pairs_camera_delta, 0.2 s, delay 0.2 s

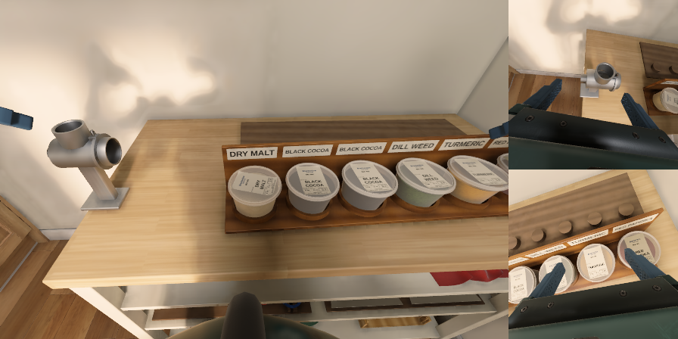R 533 -72 427, 0 20 98, 100 1 0, 110. L -395 -74 322, 8 7 99, 99 7 -8, 110. Base. Head -2 41. Camera 1247, 0 -75 -66

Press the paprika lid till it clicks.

done
